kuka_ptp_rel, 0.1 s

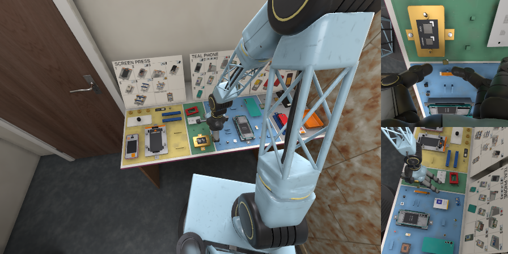R joints -15 27 7 135 -10 18 16, 475 164 40, 0 0 -100, 96 27 0, 41, tips 0 -39 164, 30 125 157, 0 25 160, -30 125 157. Torso joints 530. Camera 8 215 816, 53 9 -84, 17 -99 0

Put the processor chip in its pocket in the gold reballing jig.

PTP_REL {A1 0.00, A2 0.06, A3 0.01, A4 -0.08, A5 0.00, A6 0.05, A7 0.00}
GRIP(29.4)
SET_thumb({thumb_x 0.0, thumb_y 1.8, thumb_z -0.3})
